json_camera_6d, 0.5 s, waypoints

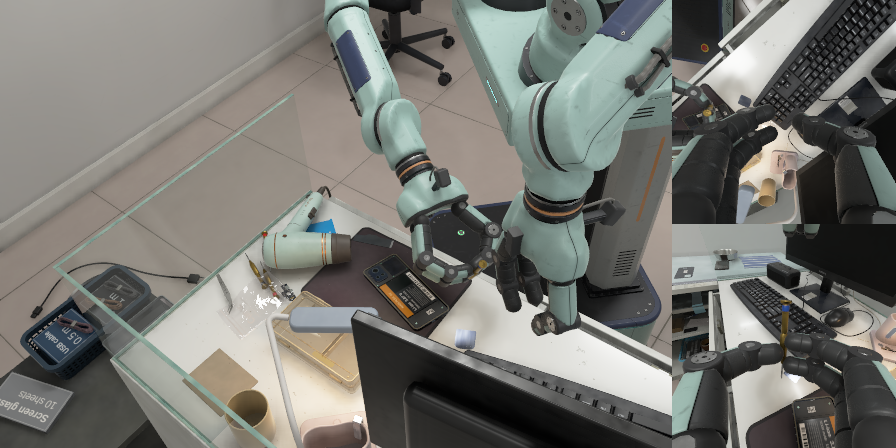R 208 79 980, 42 86 -29, -91 37 -21, 0, tips 0 -12 158, 15 10 160, -15 10 160. L 243 103 792, 10 70 71, 29 66 -69, 19, tips 0 21 177, 15 -20 178, -15 -19 178. Camera 886, -11 -70 -71
{"right": {"position": [0.208, 0.079, 0.980], "rotation": [0.069, -0.350, -0.934, -0.906, 0.370, -0.206], "gripper": 0.000, "thumb": [0.000, -0.012, 0.158], "index": [0.015, 0.010, 0.160], "middle": [-0.015, 0.010, 0.160]}, "left": {"position": [0.243, 0.103, 0.792], "rotation": [0.950, -0.281, 0.137, 0.295, 0.659, -0.692], "gripper": 0.019, "thumb": [0.000, 0.021, 0.177], "index": [0.015, -0.020, 0.178], "middle": [-0.015, -0.019, 0.178]}}

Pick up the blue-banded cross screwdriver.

{"right": {"position": [0.205, 0.080, 0.975], "rotation": [0.043, -0.426, -0.904, -0.904, 0.368, -0.216], "gripper": 0.000, "thumb": [0.000, -0.008, 0.156], "index": [0.015, 0.007, 0.158], "middle": [-0.015, 0.007, 0.158]}, "left": {"position": [0.244, 0.104, 0.792], "rotation": [0.953, -0.273, 0.129, 0.284, 0.662, -0.694], "gripper": 0.019, "thumb": [0.000, 0.022, 0.177], "index": [0.015, -0.021, 0.177], "middle": [-0.015, -0.020, 0.178]}}
